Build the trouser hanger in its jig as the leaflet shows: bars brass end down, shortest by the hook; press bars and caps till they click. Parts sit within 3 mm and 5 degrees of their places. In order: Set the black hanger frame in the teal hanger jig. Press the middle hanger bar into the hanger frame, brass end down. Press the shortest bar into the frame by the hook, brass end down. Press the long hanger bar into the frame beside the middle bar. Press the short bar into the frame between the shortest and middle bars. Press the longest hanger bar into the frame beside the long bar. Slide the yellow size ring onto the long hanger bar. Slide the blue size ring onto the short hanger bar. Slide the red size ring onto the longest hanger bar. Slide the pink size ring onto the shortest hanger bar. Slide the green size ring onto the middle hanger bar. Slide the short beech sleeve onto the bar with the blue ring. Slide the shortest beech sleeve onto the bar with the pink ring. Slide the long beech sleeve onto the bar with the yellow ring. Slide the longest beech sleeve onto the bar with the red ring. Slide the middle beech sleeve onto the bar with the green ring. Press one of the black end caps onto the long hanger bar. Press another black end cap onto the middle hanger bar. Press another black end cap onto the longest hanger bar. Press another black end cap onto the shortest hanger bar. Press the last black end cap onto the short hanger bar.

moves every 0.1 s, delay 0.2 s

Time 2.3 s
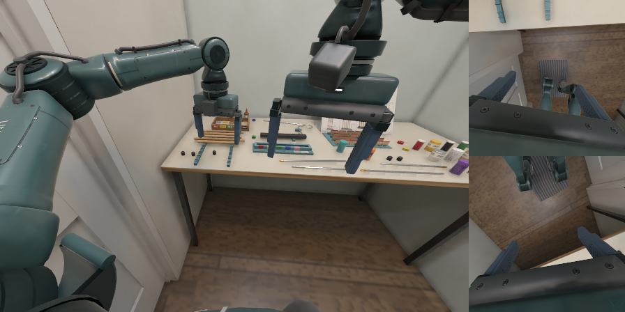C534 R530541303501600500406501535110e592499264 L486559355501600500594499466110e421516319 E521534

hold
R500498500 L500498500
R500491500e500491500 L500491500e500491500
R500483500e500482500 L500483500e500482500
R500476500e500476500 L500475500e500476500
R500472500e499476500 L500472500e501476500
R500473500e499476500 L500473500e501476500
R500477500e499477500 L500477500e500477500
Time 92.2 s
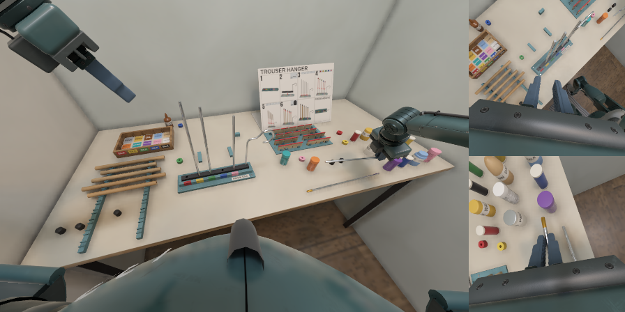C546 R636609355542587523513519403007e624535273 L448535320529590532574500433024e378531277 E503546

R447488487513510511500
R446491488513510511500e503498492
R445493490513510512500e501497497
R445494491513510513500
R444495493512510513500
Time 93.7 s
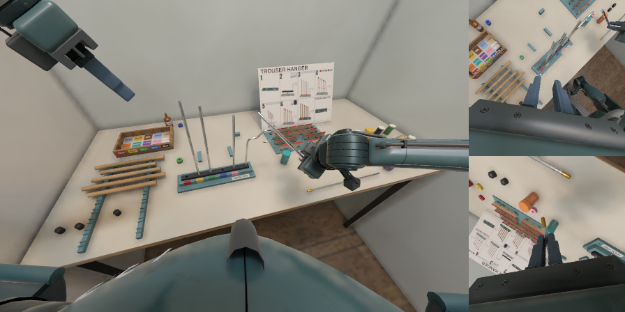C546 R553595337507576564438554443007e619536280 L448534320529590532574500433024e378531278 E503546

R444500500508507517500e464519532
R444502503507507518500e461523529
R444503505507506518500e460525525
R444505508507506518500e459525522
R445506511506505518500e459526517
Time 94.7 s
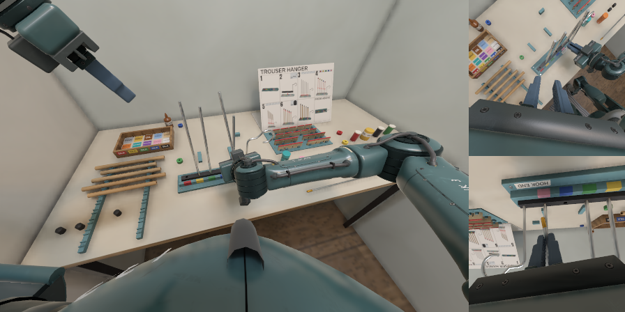C546 R496599342482555582405511471007e580559305 L448535320529590532574500433024e378531277 E503546

R491509503501500504500
R495504501501500502500
R498503501
R500501500500500501500
hold
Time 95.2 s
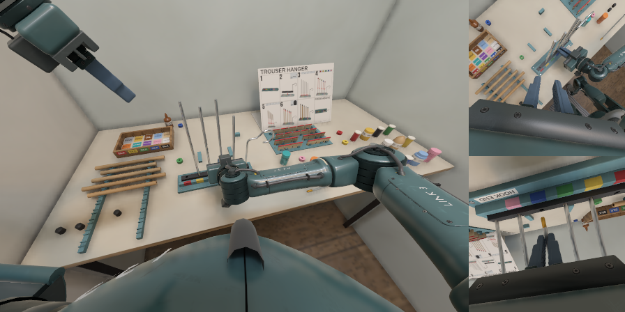C546 R487605344477550584404500473007e573566304 L448535320529590532574500433024e378531277 E503546

hold
hold
R500503500
R500506500
R500508500
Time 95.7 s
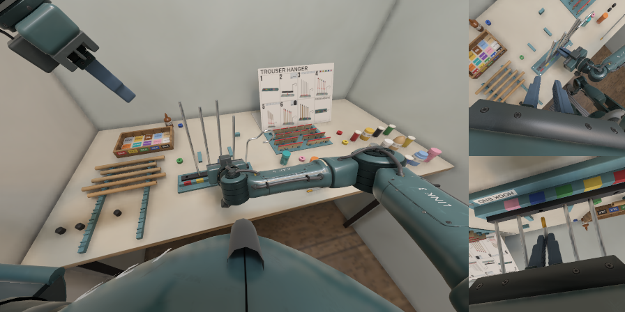C546 R487605344476550584404499473007e574566304 L448535320529590532574500433024e378531277 E503546

R500507500
R500507500
R500507500
hold
hold
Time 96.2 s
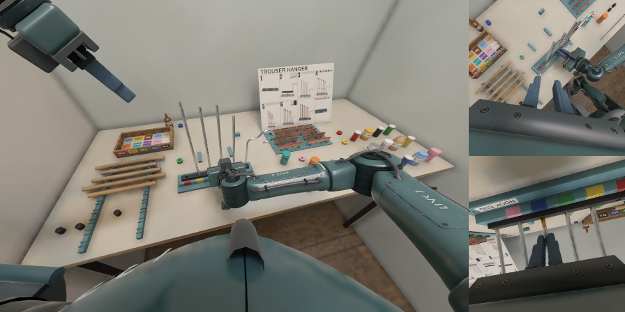C546 R487609344476550584404499473007e573568303 L448535320529590532574500433024e378531277 E503546

R500500500
hold
R500501500
R500506500e498500500
R500512500e498503499
R500512500e498504499
R500510500
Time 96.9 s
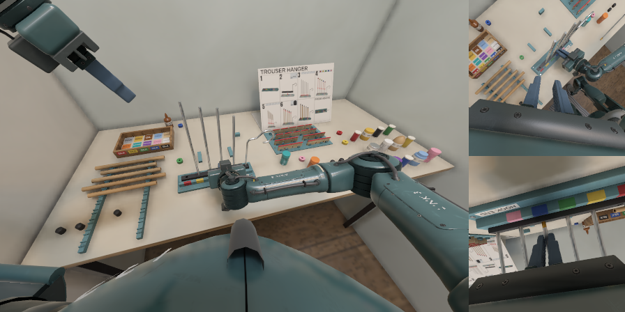C546 R486611344477550584404499473007e573569303 L448535320529590532574500433024e378531277 E503546

R500508500
R500510500
R501511499
R501511499
hold
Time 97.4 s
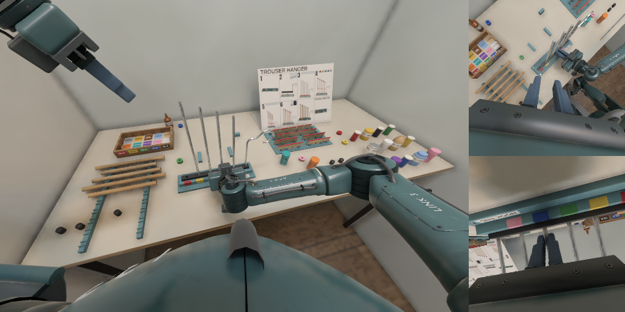C546 R486614344476548585404499473007e572571303 L448535320529590533574500433024e378531278 E503546

R500510499
R500510499
hold
R500503499
R500498499
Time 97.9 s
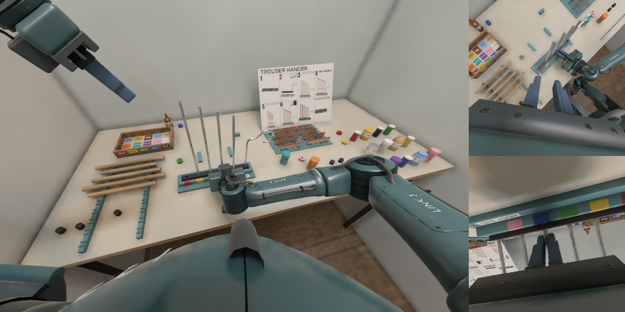C546 R486614344476547585404499473007e572571302 L448535320529590533574500433024e378531278 E503546

R500497500
hold
R500497500
hold
hold
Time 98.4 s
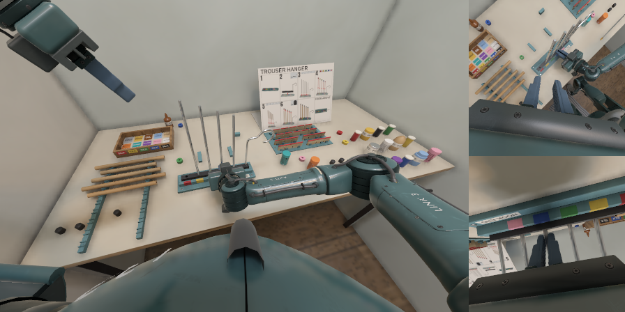C546 R487614344477550583404499473007e573571302 L448535320529590532574500433024e378531277 E503546

R500499500501500500519
R500500500
hold
R501501497499500500500
R506495486498502501500
R513490476496503502500e511497498
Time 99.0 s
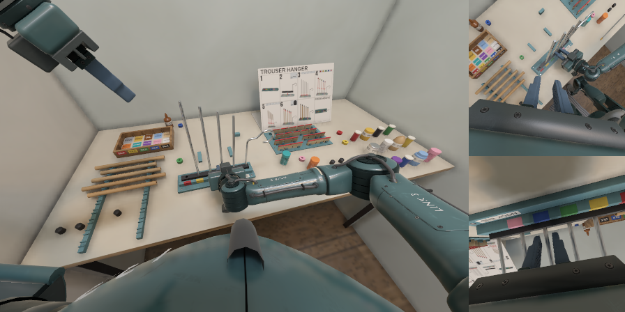C546 R487614344476549584404499473025e573571302 L448535320529590532574500433024e378531277 E503546

R522491479492506504500e517497496
R527496488489509506500e522498494
R530500494486511508500e524499492
R530501497486512508500
R531501498486512508500
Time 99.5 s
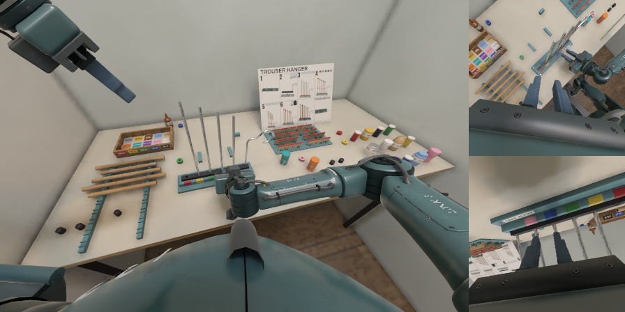C546 R495610336480557580402492482026e580570301 L448535320529590532574500433024e378531277 E503546

R531502498486511508500
R530502498487511508500
R530501498487511507500e524494488
R529501498486511507500e524492488
R529501498486511508500e524491487
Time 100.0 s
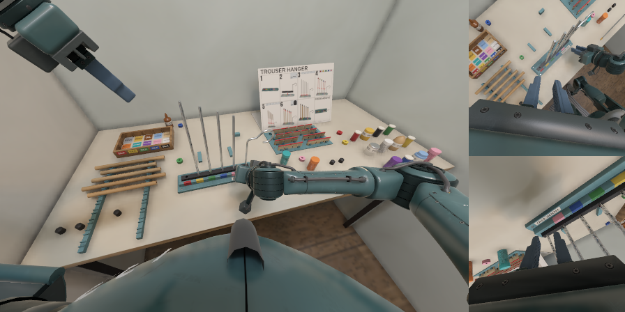C546 R511611335486573567403476506026e593569295 L448535320529590532574500433024e378531277 E503546

R530502498486511508500
R530500498487511508500
R530500498487511508500
R529501497486511508500
R529501497486511508500
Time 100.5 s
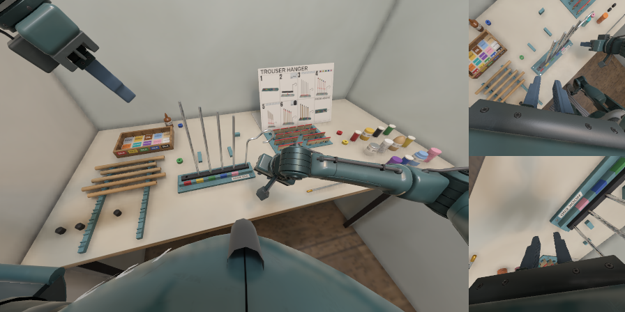C546 R526611334487586549411468532026e606566288 L448535320529590532574500433024e378531277 E503546

R528500498486511508500
R528500498486511507500
R529500498486511507500
R529500497487511508500
R529500497487511508500
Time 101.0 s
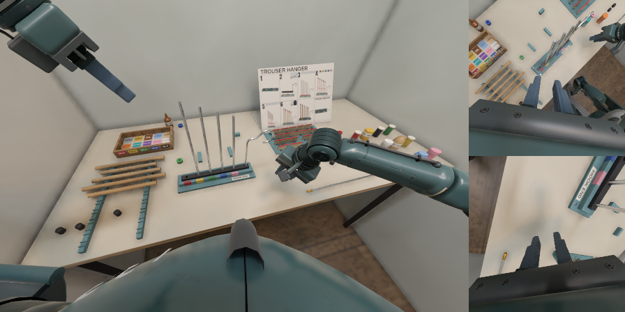C546 R541612333482594530424468556026e615562279 L448535320529590532574500433024e378531277 E503546

R528499497486511508500e511491487
R528499498486511508500
R527499498487511508500
R528500497486511507500
R528499498486511507500
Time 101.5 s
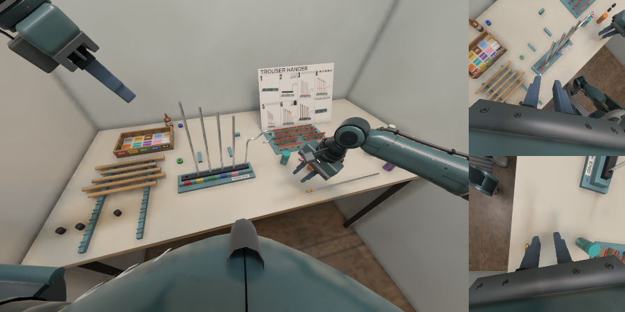C546 R556611332473596511442475577026e622559272 L448535320529590532574500433024e378531277 E503546

R528499498486511508500
R527500498487511508500
R526503498487511508500
R522511498488509507500
R515517499490508505500
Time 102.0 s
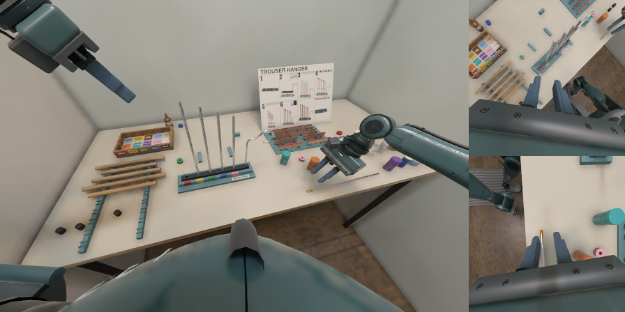C546 R570611331461592494461489591026e625558267 L448535320529590532574500433024e378531277 E503546

R507514499494505503500
R502506500
hold
R500500500
R500502500
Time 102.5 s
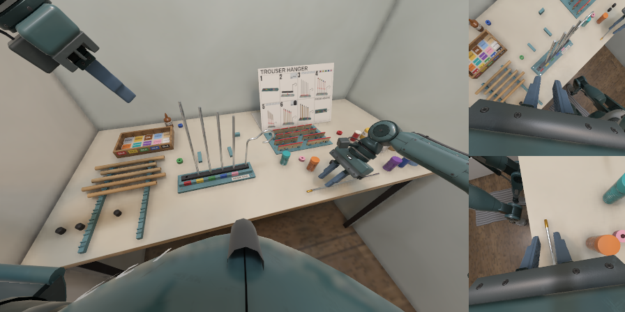C546 R577616331452587486472501596026e624560267 L448535320529590532574500433024e378531277 E503546

R497514499
R494526499
R495527499
R499519500
R500512499
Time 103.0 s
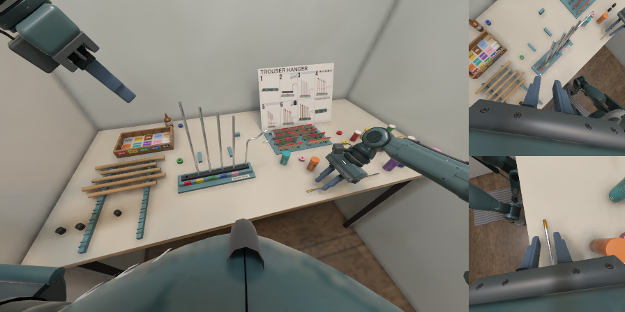C546 R576622330452587486472500596026e624562267 L448535320529590532574500433024e378531277 E503546

R500509500
R500506500
hold
hold
R500502500500500500474
R500501500
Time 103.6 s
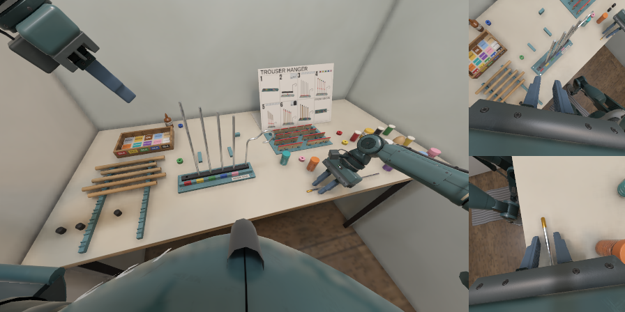C546 R575628330452587486472500596026e623564268 L449535320529590533574500433024e378531278 E503546

R500500500
hold
hold
R500498500
R498485500502498500500
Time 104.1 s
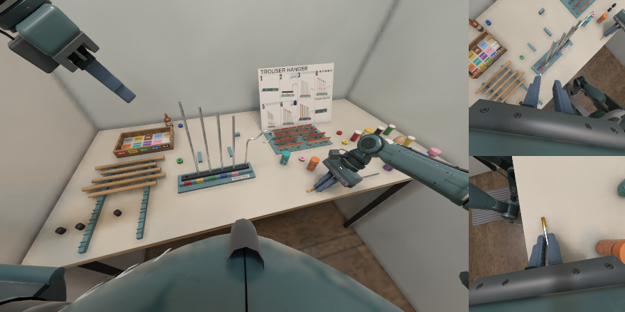C546 R575628330452587486472500596007e623564268 L448535320529590532574500433024e378531277 E503546

R495472501505496501500e506487497
R488471502510493502500
R482478502513490503500
R478482502515488503500
R477484502516488503500
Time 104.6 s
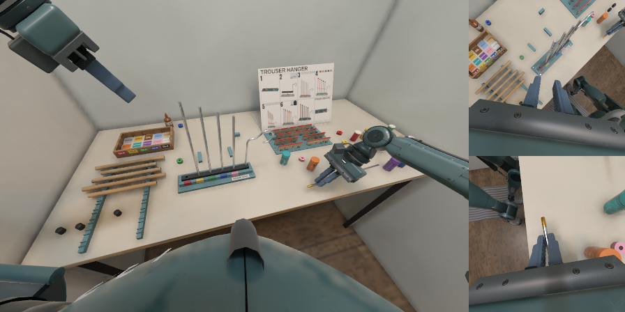C546 R572618330451587491465490593007e625561266 L448535320529590532574500433024e378531277 E503546

R476485502517488502500
R477486501516489502500
R476486501516489502500
R477486502516489501500
R476486502516489500500
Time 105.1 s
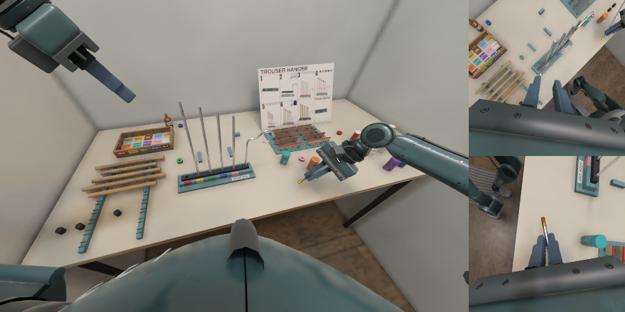C546 R560610331448585505448464577007e626560264 L448535320529590532574500433024e378531277 E503546

R476486501516489499500
R476487501517489499500
R476488501517489499500
R475489500516489499500
R474490499516489498500
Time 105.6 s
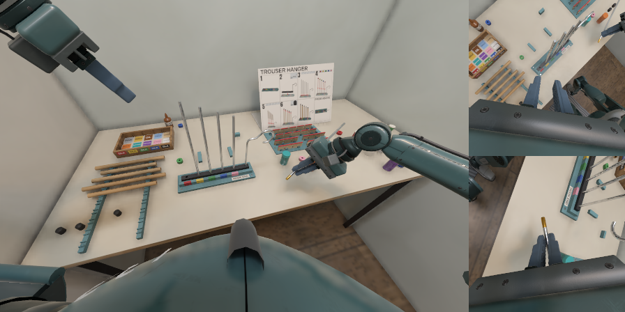C546 R547603332446582519434445551007e626560264 L448535320529590532574500433024e378531277 E503546

R474490499517490497500
R475490499517490496500e496500508
R475491498517490496500
R474492498517490496500
R474493497517491496500
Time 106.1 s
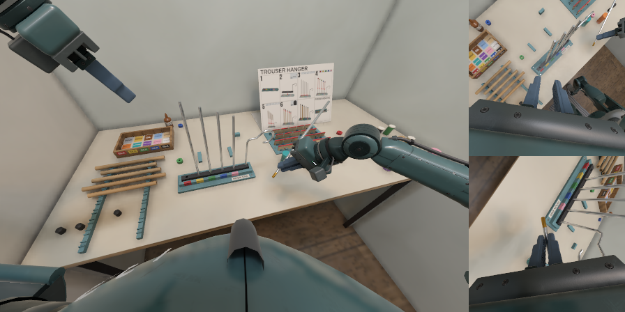C546 R534598331444577532425437520007e624561267 L448535320529590532574500433024e378531277 E503546

R474493497516491495500
R474494497516491494500
R474494497517491494500
R474495496517492493500
R474496496517492493500
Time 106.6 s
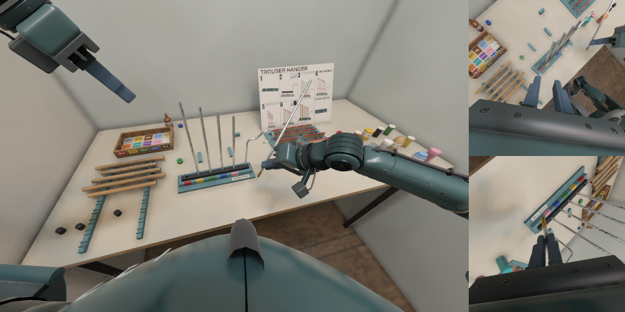C546 R520594329444570544419443488007e620564273 L448535320529590532574500433024e378531277 E503546

R474496496516492492500
R475497495516492492500
R474496496516493492500
R474497496516493492500e478509518
R474498496516493491500e476507519
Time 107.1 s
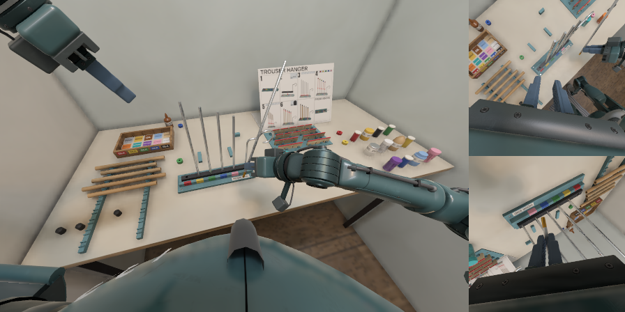C546 R508592327445563555417459463007e611570280 L448535320529590532574500433024e378531277 E503546

R474498497517493490500
R474498498516494490500
R472499499515495490500
R464501500511496492500
R456504502507498495500e454508520
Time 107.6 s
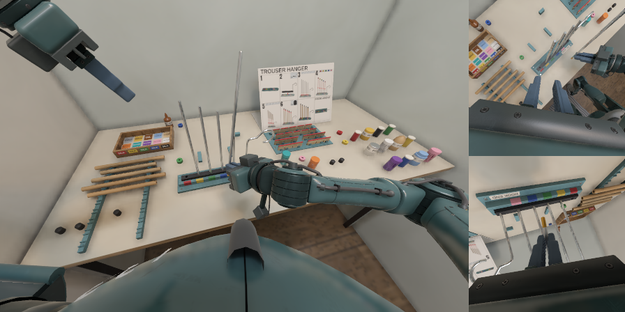C546 R493591325447552567418489444007e598575289 L448535320529590532574500433024e378531278 E503546

R450507507504499498500e449508517
R448511512e449507513
R449516517e451507509
R453518520e457506505
R464521518e467506500
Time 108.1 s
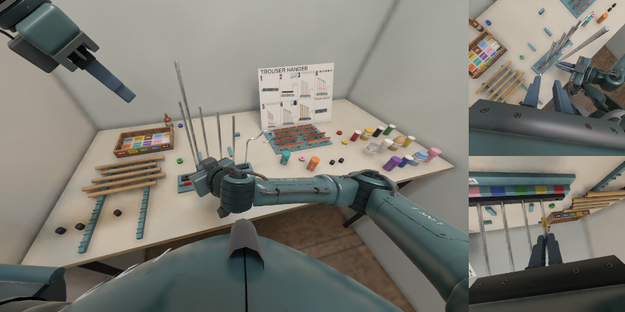C546 R469594328448549570419500441007e574579298 L448535320529590532574500433024e378531277 E503546

R476521512e479506497
R487518507
R493511504
R497506502
R498503501
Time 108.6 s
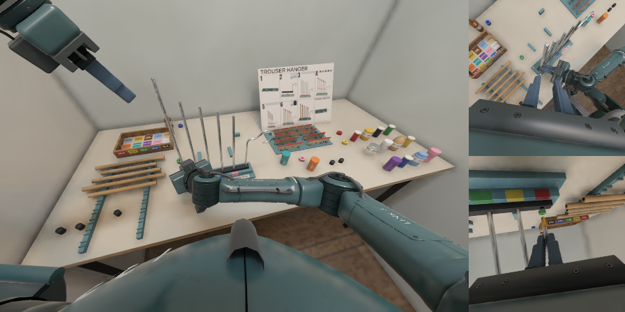C546 R455604335448549570420500441007e558582298 L449535320529590532574500433024e378531277 E503546

hold
hold
hold
R501503500
R501507500
R501508500
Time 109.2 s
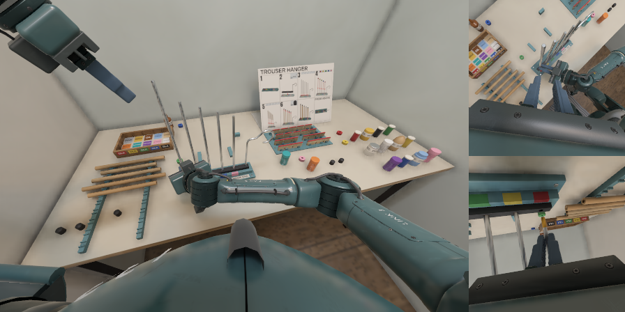C546 R454605335448549570420500441007e557583297 L448535320529590532574500433024e378531277 E503546

R500507500
R500507500
R500507500
R500504500
hold
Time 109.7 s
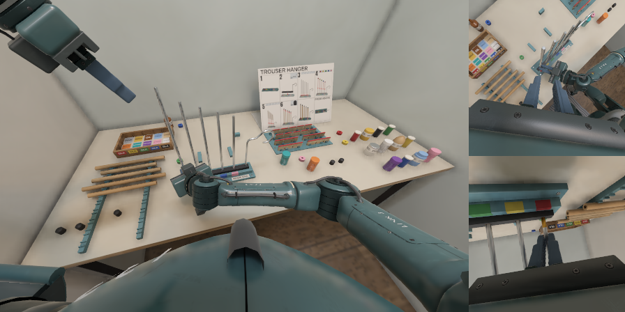C546 R454609335448549570420500441007e558584296 L448535320529590532574500433024e378531277 E503546

hold
R500506500
R500512500
R500513500
R500510500
R500508500
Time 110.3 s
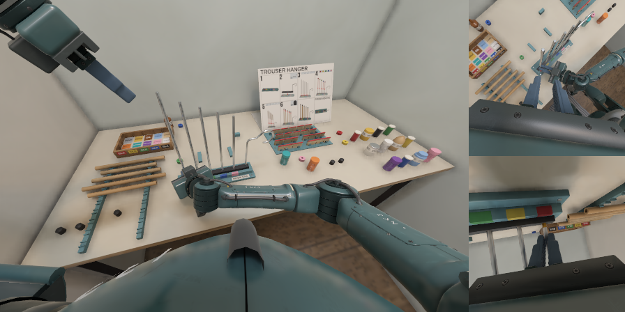C546 R454612335448549570420500441007e558586295 L448535320529590532574500433024e378531277 E503546

R501510500e500500501
R501511500
R501511500
R501511500
hold
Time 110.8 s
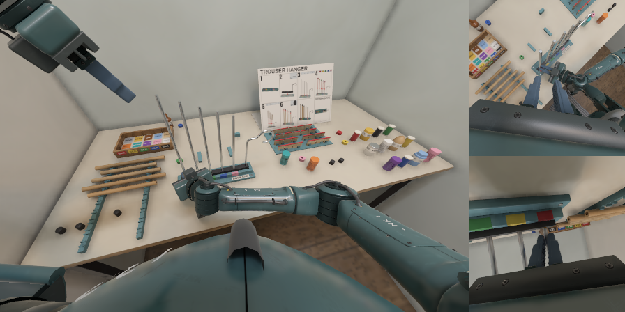C546 R454613335447546571420500440007e558587295 L448535320529590533574500433024e378531278 E503546

R501511499
R501509499
R501504500
R501498500
R501497500
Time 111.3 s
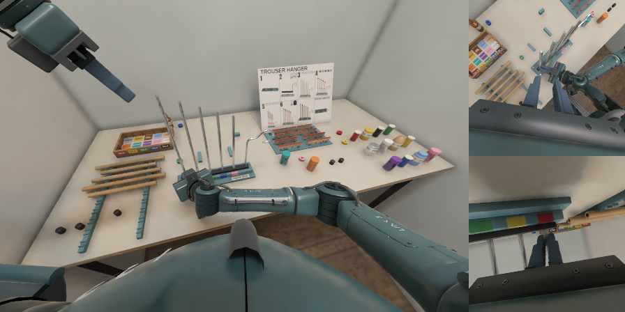C546 R454614335447546571420500441007e558587295 L448535320529590533574500433024e378531278 E503546

R500497500
hold
hold
hold
R500499500500500500533
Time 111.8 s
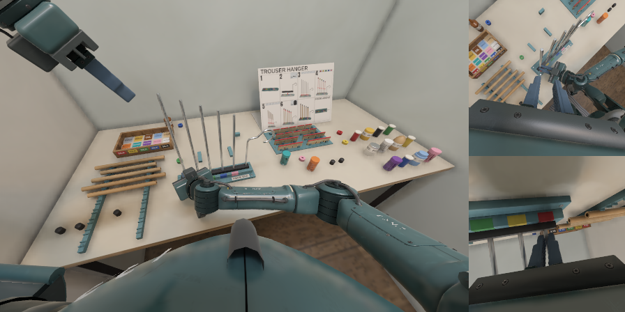C546 R454613335448549570420499441007e558586295 L448535320529590532574500433024e378531277 E503546

hold
hold
R500501500
hold
hold
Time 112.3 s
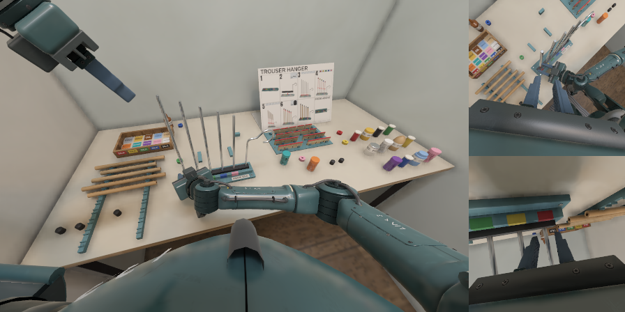C546 R454613335448549570420499441034e558586295 L448535320529590532574500433024e378531277 E503546

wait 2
R502499498
R512490488500499498500
R524480478500497495500
R534471480500494490500e530477512
R539466488500492486500e533464517
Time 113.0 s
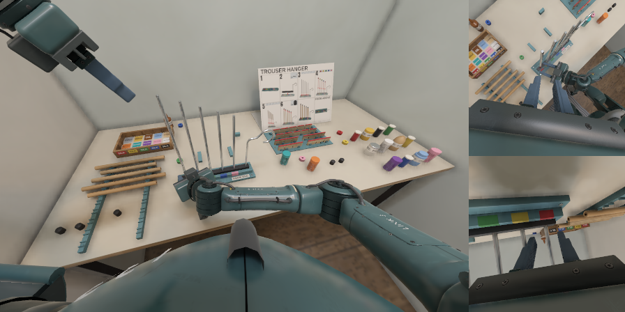C546 R457611332448550570420501440040e560586295 L448535320529590532574500433024e378531277 E503546

R541462494500491483500
R542461496500490483500
R542461497500490483500
R542461497499490483500
R542461497499491483500e531453501
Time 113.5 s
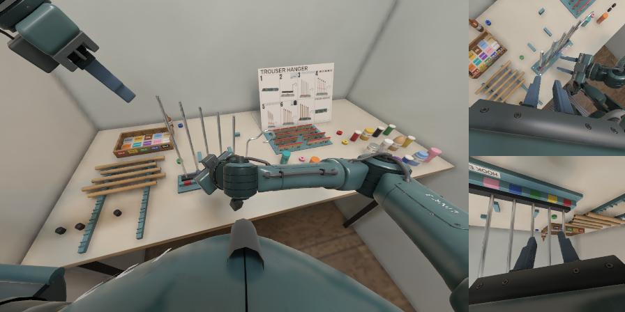C546 R478593327452562563433520429040e576569302 L448535320529590532574500433024e378531277 E503546

R544462498500491483500e532453496
R546465500500490483500
R549468503499490483500
R552473507499490483500
R554479510500491483500
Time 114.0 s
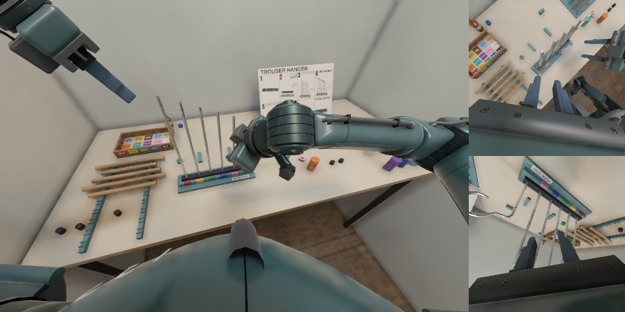C546 R500574327463574556455538419040e593547301 L448535320529590532574500433024e378531277 E503546

R556486514500491483500
R555493517500491484500
R555501520499490484500
R553508522500490483500
R552514525500491483500e517501481
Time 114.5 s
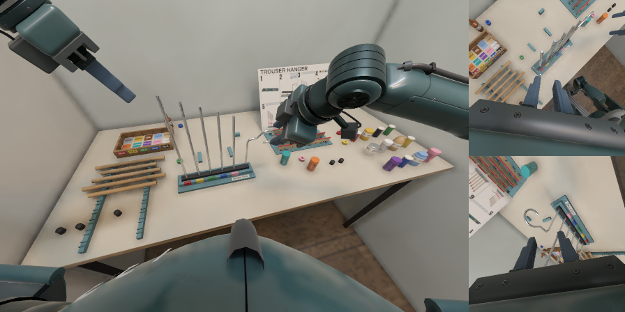C546 R528566334477583551481548414040e611537289 L448535320529590532574500433024e378531277 E503546

R550518526500491483500e512500485
R549520527500491483500
R547522527500490484500
R547522527500490484500
R548522527500491483500
